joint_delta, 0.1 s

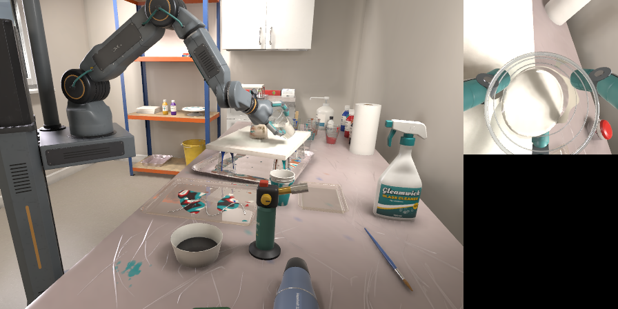R joints 46 49 99 96 54 -85, 643 -362 200, 89 5 -45, 17 -96 23, 63, tips 0 -40 146, 34 19 146, -35 20 146. Torso joints 523. Camera -75 -1163 401, 51 81 -29, 84 -54 1

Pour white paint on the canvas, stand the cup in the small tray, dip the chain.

R502523537597588315485t500508498i488493497m513493497
